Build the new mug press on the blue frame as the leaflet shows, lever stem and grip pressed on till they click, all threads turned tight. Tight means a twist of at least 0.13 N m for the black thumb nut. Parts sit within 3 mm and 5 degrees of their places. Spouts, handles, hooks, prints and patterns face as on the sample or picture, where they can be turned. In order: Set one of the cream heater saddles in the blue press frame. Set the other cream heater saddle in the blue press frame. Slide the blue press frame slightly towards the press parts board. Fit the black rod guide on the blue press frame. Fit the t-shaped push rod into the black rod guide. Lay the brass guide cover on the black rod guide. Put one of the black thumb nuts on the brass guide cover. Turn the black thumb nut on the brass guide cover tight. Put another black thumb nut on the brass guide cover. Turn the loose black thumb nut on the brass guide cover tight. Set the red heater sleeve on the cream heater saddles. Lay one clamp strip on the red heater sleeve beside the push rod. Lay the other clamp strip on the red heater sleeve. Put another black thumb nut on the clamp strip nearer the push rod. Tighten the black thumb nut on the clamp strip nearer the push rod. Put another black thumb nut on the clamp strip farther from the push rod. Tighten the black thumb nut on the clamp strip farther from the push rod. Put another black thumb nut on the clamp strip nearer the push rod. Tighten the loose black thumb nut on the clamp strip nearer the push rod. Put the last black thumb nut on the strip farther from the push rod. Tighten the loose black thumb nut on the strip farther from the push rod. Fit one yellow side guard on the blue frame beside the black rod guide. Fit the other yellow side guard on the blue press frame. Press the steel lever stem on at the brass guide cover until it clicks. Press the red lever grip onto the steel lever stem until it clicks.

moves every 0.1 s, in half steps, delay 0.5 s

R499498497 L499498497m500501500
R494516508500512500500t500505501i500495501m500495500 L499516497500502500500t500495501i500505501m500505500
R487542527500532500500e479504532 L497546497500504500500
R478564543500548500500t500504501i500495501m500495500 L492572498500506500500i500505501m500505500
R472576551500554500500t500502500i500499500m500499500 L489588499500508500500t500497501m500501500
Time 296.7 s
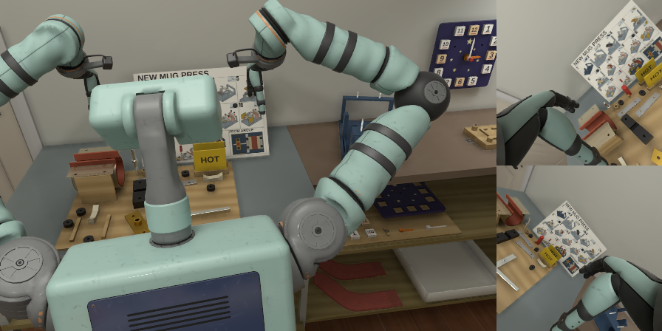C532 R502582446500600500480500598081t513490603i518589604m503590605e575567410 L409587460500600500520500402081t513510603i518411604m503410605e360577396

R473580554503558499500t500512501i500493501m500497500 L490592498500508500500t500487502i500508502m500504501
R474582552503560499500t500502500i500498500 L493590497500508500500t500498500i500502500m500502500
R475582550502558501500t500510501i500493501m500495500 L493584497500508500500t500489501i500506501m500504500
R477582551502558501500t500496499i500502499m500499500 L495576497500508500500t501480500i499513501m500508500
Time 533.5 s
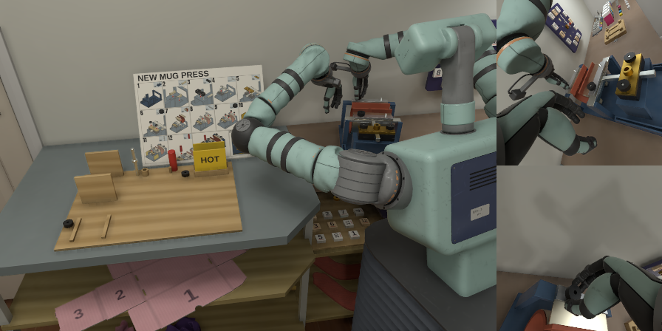C532 R593635573501600500555499583021t511522604i518556605m503554605e648573526 L561625530500600500434500425034t513484604i518438605m503437606e497615468

hold
Rt501499500
R501496498502502501500
R501494498502514501500
R503494497503524499500
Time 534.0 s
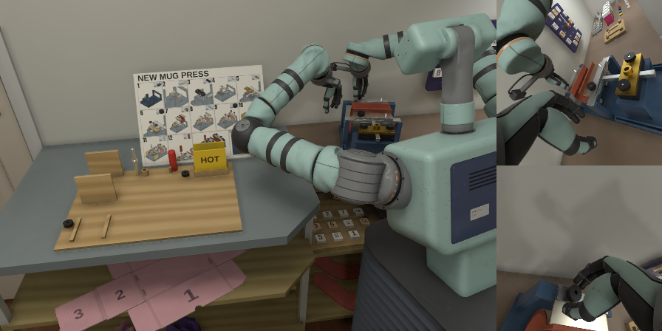C532 R593635573501600500555500583035t512516604i518563605m503563605e648574526 L561625530500600500434500425034t513484604i518438605m503437606e497615468

R507496503511516490500
R510496511521506483500
R503494521517502488500
R499494530
R512494541t501504500
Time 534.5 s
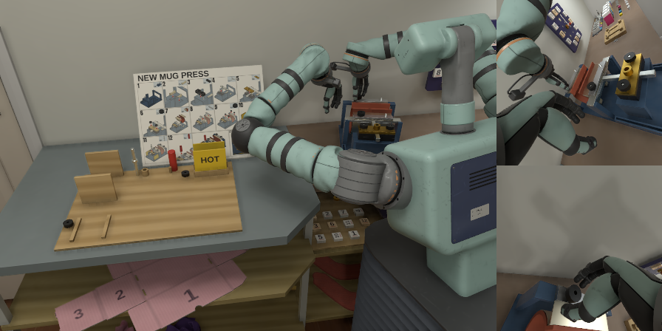C532 R593635573500600501559499581038t513514604i518565605m503565605e647573526 L561625530500600500434500425034t513484604i518438605m503437606e497615468

R530490540t500506500
R549488509t499506500
R553492471t499503500
R517500453t499500500
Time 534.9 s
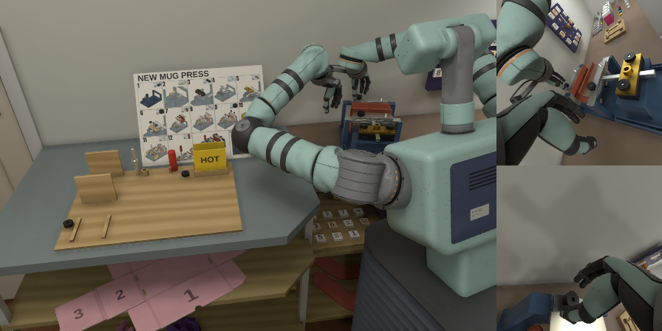C532 R594634576509599511565486575042t512510604i518565605m503565605e642573524 L561625529500600500434500425034t513484604i518438605m503437606e497615468

R476508456
R458506476
R460502497t502497500
R473500516
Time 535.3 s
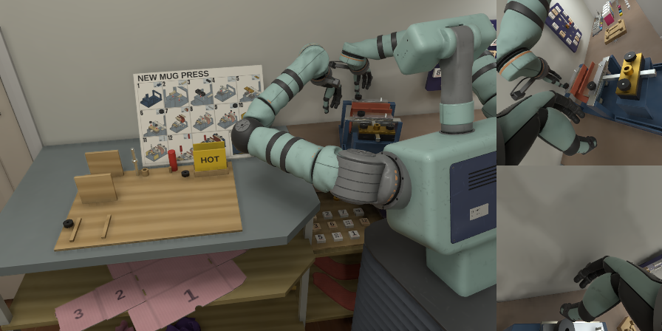C532 R600633583510599511565486575038t513514604i518565605m503565605e645573525 L561626530500600500434500425034t513484604i518438605m503437606e497615468

R490500531t507501500
R511494543t506504500
R531488543t503506500
R549488509t501506500
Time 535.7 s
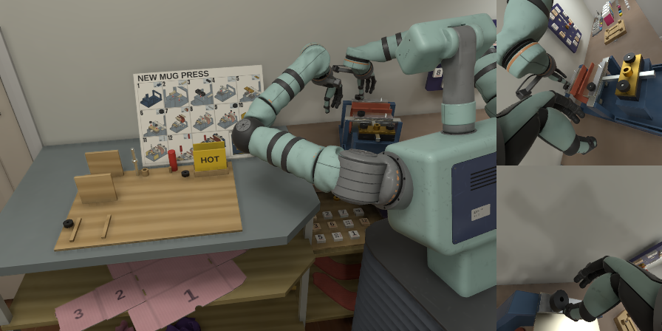C532 R598634575510599511565485575037t508516604i518565605m503565605e645571524 L561625529500600500434500425034t513484604i518438605m503437606e498615468

R552492469t498502500
R517500453
R476508456
R458506476t499499500
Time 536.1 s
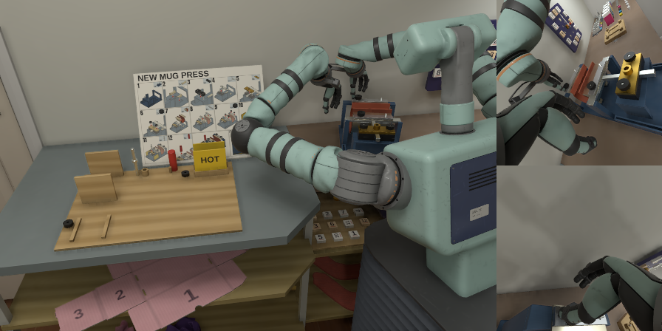C532 R595634581510599511565486575042t515510604i518565605m503565605e641574525 L560626530501600500434500425034t513484604i518438605m503437606e497615468

R460504497
R473500516t505497501
R488498532t507501501
R510494544t506504500
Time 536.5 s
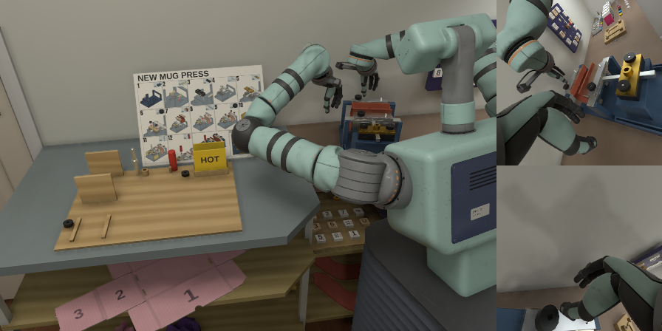C532 R603633578509599511564485575037t514515604i518565605m503565605e649571524 L561625529500600500434500425034t513484604i518438605m503437606e497615468

R531490543t504506500
R549488509t501506500 L505496498
R551492471t499502500
R517500453t498500500
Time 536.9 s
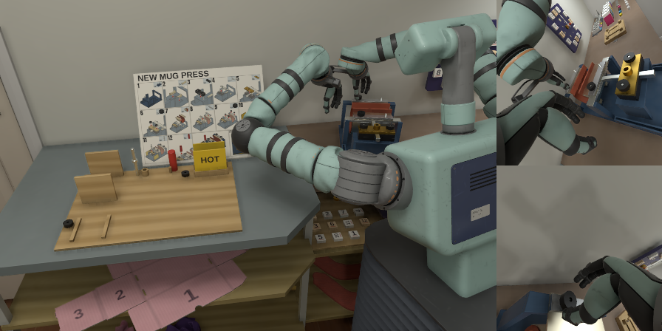C532 R595634576510599511564485575043t509510604i518565605m503565605e641573524 L561625529500600500434501425034t513484604i518438605m503437606e498615468

R476508456
R458506476498500499500
R459502494t501497500
R475500502
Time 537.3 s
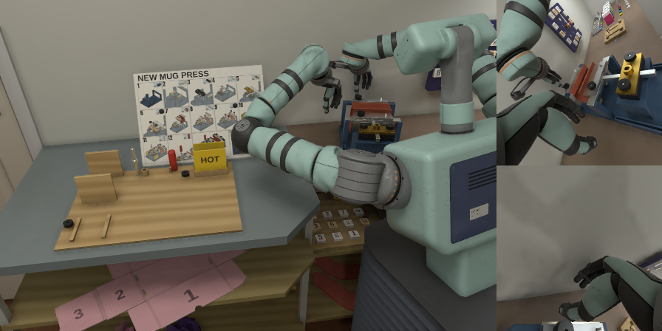C532 R600633583510599511565486575039t515514605i518565605m503565605e645573525 L561626530500600500434500425034t513484604i518438605m503437606e497615468

Rt506501500
Rt505502500
hold
Rt503503500
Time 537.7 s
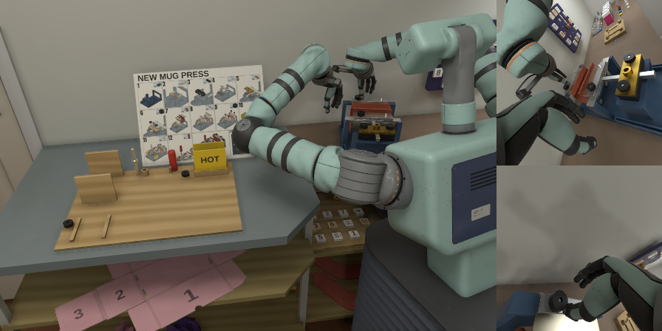C532 R598634575509599511564486575037t508515604i518565605m503565605e645571524 L561625529500600500434500425034t513484604i518438605m503437606e498615468

hold
R502498501t501504500
R500498513t500504500
R503498528t500505500
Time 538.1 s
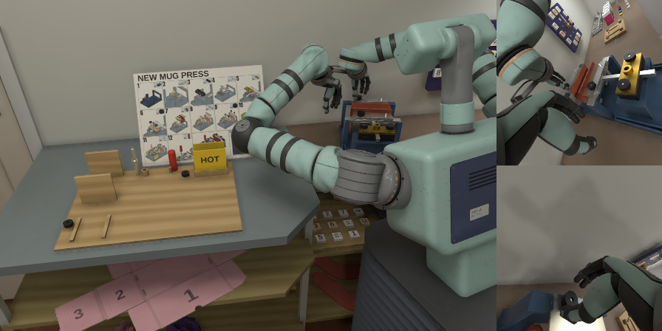C532 R595634575510599510564486575041t513512604i518565605m503565605e642572523 L561626530500600500434500425034t513484604i518438605m503437606e498615468

R515494540t499506500
R532490541501498503500
R549490509t496506500e545498512
R551492471t498500500e550486506
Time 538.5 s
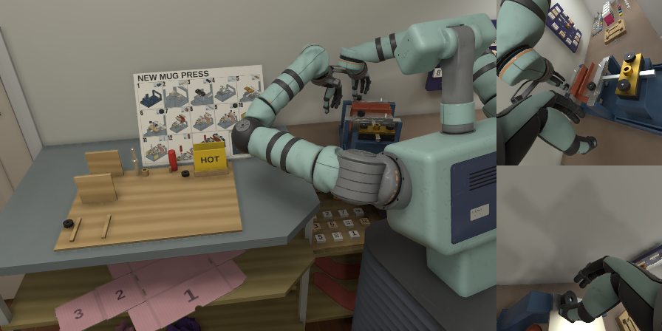C532 R595634575510599511564486575040t515512604i518565605m503565605e642572523 L561625530500600500434500425034t513484604i518438605m503437606e498615468

R516500455t499498500e516490499
R476508456e475504497
R457506474t500498500e459514499
R460502497
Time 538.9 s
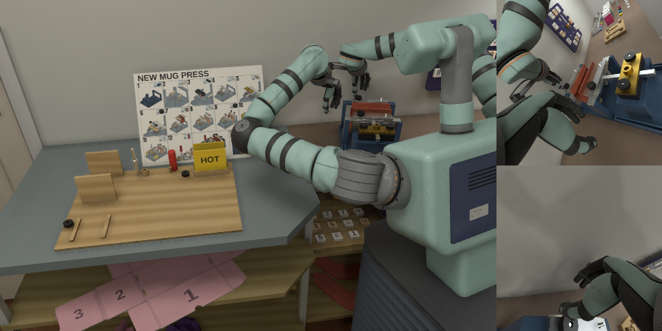C532 R598634583509599511564486575037t515515605i518565605m503565605e643574525 L561626530501600500434500425034t513484604i518438605m503437606e497615468

R475498517t503498500
R490498531t506501500
R511492543t508505500
R530488545t509509500
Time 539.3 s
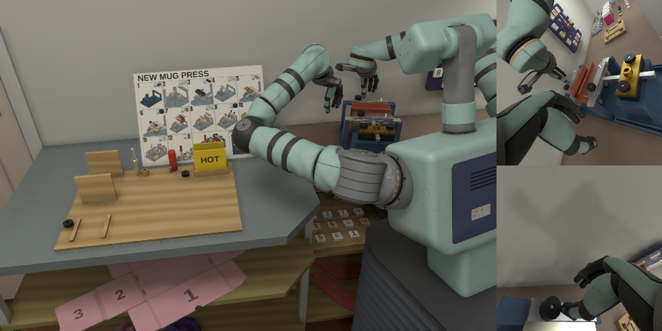C532 R601634576508599511564486576036t512516605i518565605m503565605e648571525 L561625529500600500434500425034t513484604i518438605m503437606e498615468

R550490516t507517500
R560494479t501520499
R531500448t497514499
R488504440497500501500t496503500
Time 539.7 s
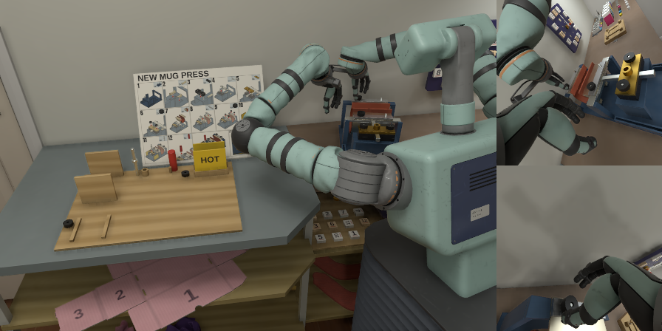C532 R595634578509599511564486576046t507506604i518565605m503565605e642574525 L561625529500600500434501425034t513484604i518438605m503437606e498615468

R455504464488500508500t496497501
R444502492480494515500t496495501
R467500505484460510500t498495501
R494500504494424504500t499497500
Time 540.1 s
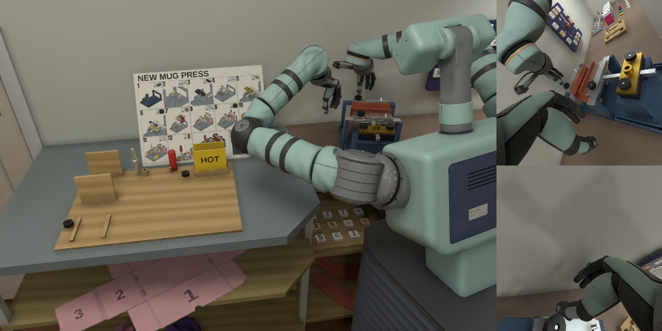C532 R603633581508599511564486576038t518515604i518565605m503565605e650572525 L561626530501600500434500425034t513484604i518438605m503437606e498615469

R505496498499410502500
R504494495499406502500
R501496498500406500500
R502498501500406500500
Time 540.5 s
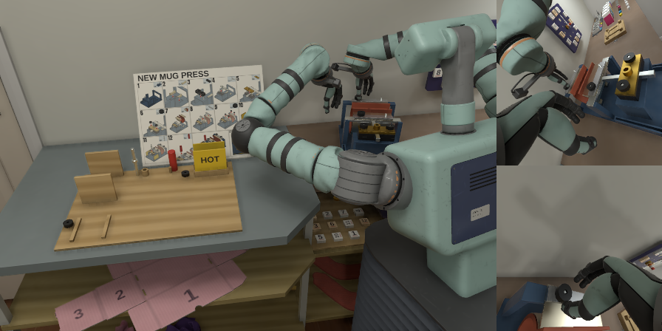C532 R595634573502600503563496577036t514517604i518565605m503565605e647572525 L561626529500600500434501425034t513484604i518438605m503437606e498615468

R503498499500406500500
R503496499499412502500
R504496500501446503500
R503496499
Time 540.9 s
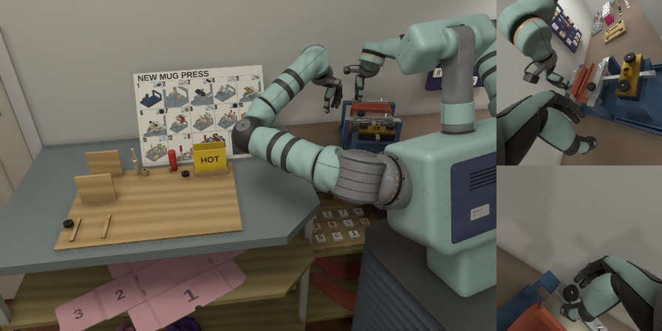C532 R594635573500600500504500600039t513514605i518565605m503565605e663573527 L561625529500600500434500425034t513484604i518438605m503437606e497615468

R501496498500496500500
hold
hold
hold
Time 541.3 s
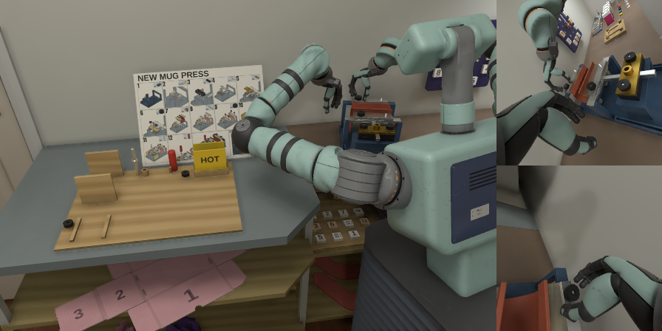C532 R594635573500600500439500579039t513514605i518565605m503565605e678580529 L561626530500600500434500425034t513484604i518438605m503437606e497615468

hold
R498502495500502500500t500505500i500495500m500496500
R498504495498502499500
R499502497t500505500i500495500m500496500
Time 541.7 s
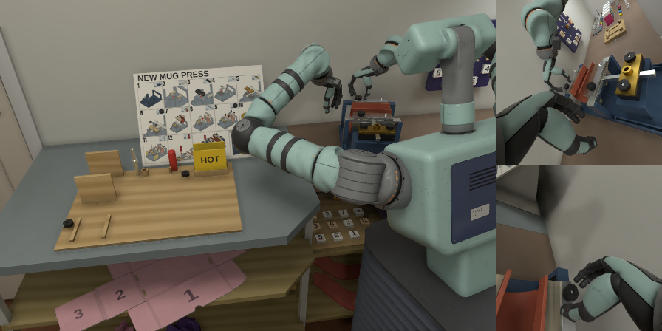C532 R594635574500600501433499574039t513514605i518565605m503565605e679581529 L561625530500600500434500425034t513484604i518438605m503437606e497615468

R499498497t500505500i500495500m500496500
Rt500504500i500495500m500496500
Rt500504500i500495500m500496500
Rt500505500i500495500m500496500
Rt500505500i500499500m500496501
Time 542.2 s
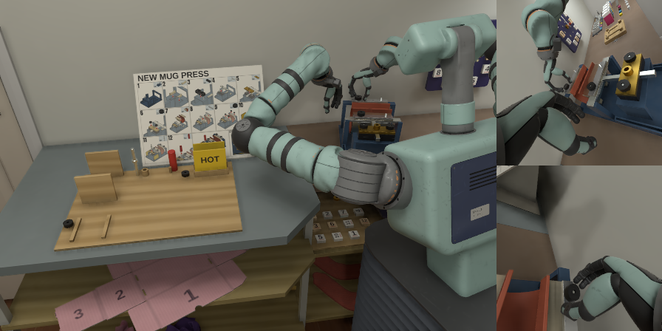C532 R594635573500600500433500574033t513516605i518561605m503562605e679581529 L561626530500600500434500425034t513484604i518438605m503437606e498615468

Rt499500500m500496501
R502498496500508500500m500495500
R500498496500546500500m500494499
R499498497500588500500t500506499i499495499m500498499
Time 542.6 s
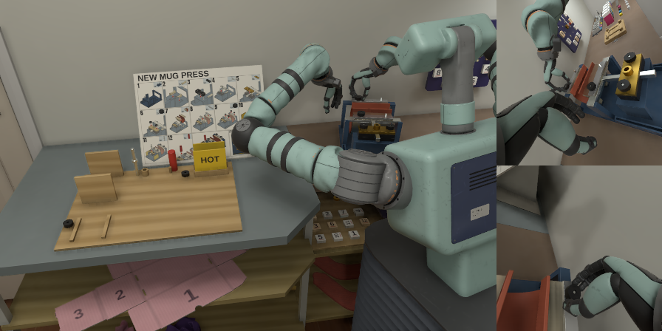C532 R594636573500600500433500574024t513521605i518556606m503558605e679581529 L561626530500600500434500425034t513484604i518438605m503437606e498615468

R499496497501608498500t502516496i499489497m500495498
R499496497501612498500t504525492i499485495m501492496
R499496497503612499500t505526490i499484494m501490495
R501496498503604499500i499484494m501489496
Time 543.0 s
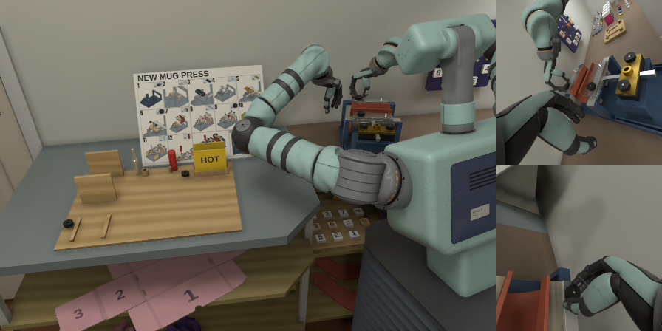C532 R594636573500600500435500576020t513522605i518556606m503554606e678581529 L561626530500600500434500425034t513484604i518438605m503437606e497615468

R502496496501564498500t511524491m500489496
R503494495501522498500t513524491
R503494495500506500500t515523492m500488495
Rt516524491
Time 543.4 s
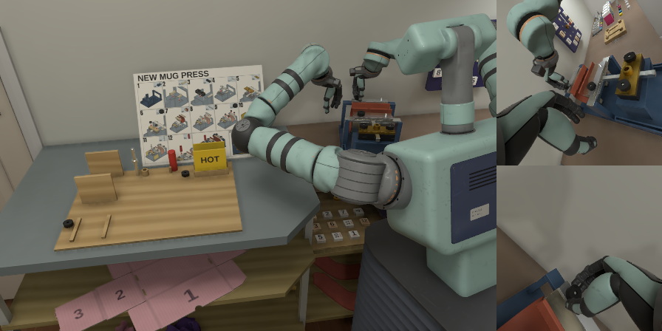C532 R593636573500600499504501600017t509524604i518554605m503553606e663575528 L561626530500600500434500425034t513484604i518438605m503437606e497615468

R503496495500500500500
hold
R502496496500508500500t516524491
R501496498500548500500
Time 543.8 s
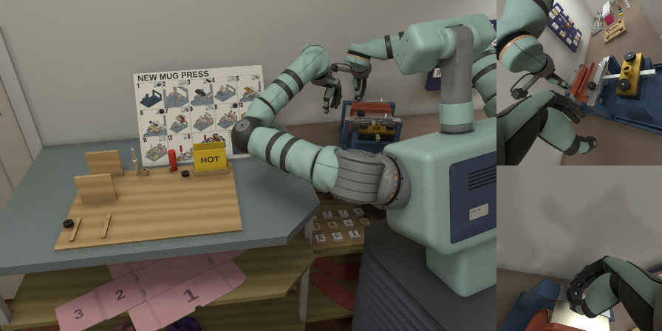C532 R593636574500600500551500586014t504526603i519552605m504554606e650573526 L561626530500600500434500425034t513484604i518438605m503437606e498615468

R501496498500582500500t517525490i497485494
R499496497500560500500
R499496497500522500500
Rt518525490
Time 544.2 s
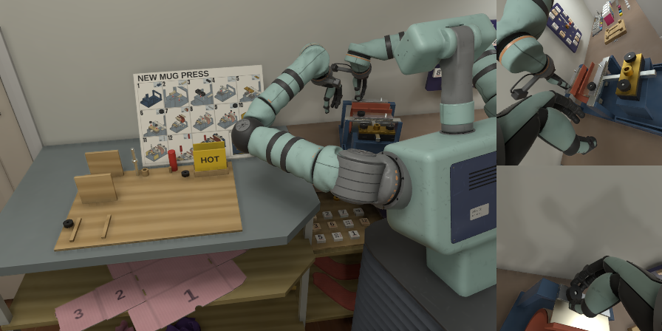C532 R593636573500600500552500586015t506526604i520552605m504554606e650573526 L561626530500600500434500425034t513484604i518438605m503437606e497615468

R502496496500502500500
Rt513520493i499489496m500491496
Rt505507499i499496499m500497499
Rt500499500i500501500m500501500
